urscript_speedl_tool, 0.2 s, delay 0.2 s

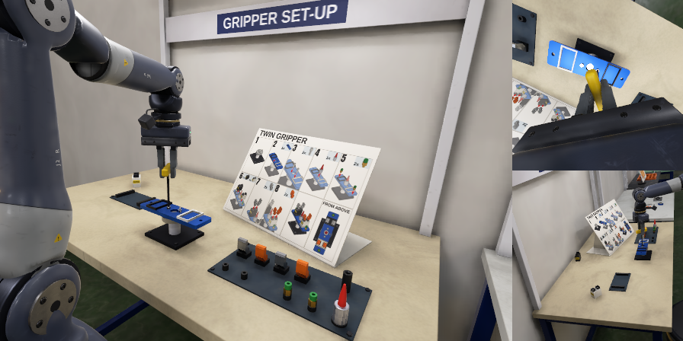R -216 202 692, -1 100 0, -100 -1 -9, 15. Base. Camera 373, 1 26 97, 100 -5 0

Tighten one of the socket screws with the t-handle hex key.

speedl(in_tool([0.003, -0.002, -0.004, 0.02, -0.02, -1.81]), a=5)
rq_move(255)
set_base([0.000, 0.000, 0.00])
